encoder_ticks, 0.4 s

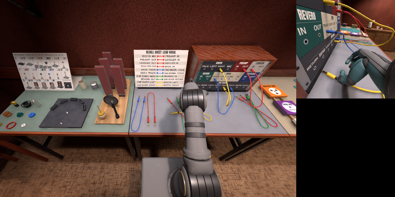R joints -1 57 -19 76 120 -34 -20, 630 -241 69, 59 -20 -78, -28 -96 4, 13, tips 14 21 91, 14 57 92, 6 37 62. Torso joints 560. Base. Head 0 49. Camera 18 158 710, 66 0 -75, 0 -100 0
2036,2694,1831,2917,3416,1656,1824,13,14,21,91,14,57,92,6,37,62,560,0,0,2048,2047,2603

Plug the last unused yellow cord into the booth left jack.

2062,2768,1856,2841,3442,1652,1827,13,14,21,91,14,57,92,6,37,62,559,0,0,2048,2047,2603
